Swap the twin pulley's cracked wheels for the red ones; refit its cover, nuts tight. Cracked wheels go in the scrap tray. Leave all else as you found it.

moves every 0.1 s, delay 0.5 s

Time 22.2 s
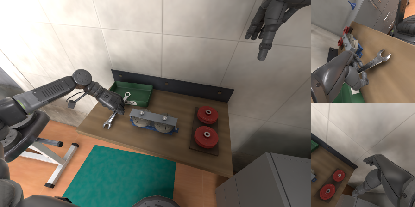C547 R567539336500600500523500597096t515488623i521606624m504606625r487607622l472604602e614525271 L455631356513596523411501545007t517470606i518440607m506456573r490459565l479461559e385575296 E514546

L498500500
L498494500499500500500m500500497r500499497l500500498
L499486500497500501500
L500475502492501504500
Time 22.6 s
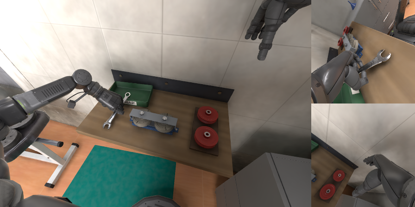C547 R567539336500600500523500597096t515488623i521606624m504606625r487607622l472604602e614525271 L455631356513596523411501545005t517468606i518440607m507456569r490459561l479460555e385575296 E514546

L502468502486501507500t500495497i501507497m500499498r500499498l500499499
L507468503484500508500e525489530
L515474503486500507500
L531483503491501505500
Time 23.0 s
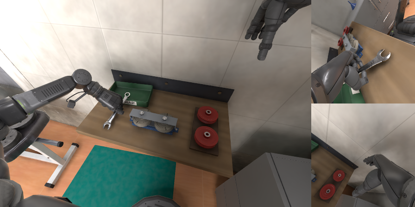C547 R567539336500600500523500597096t515488623i521606624m504606625r487607622l472604602e614525271 L455630356513597522411502545005t518468607i518440608m507456566r490459558l479460553e385575296 E514546

L546491503
L555497503499501501500
L558499503500501500500
L559500503e546500526
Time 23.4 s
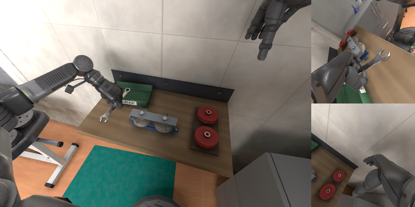C547 R567539336500600500523500597096t515488623i521606624m504606625r487607622l472604602e614525271 L456619356506600507411502545005t518468606i518440608m507455563r490458556l478459552e390572303 E514546

L559500503500501499500e549498524
L560500503501501499500e554498523
L559501503e557499520
L559502503501501500500e560498517
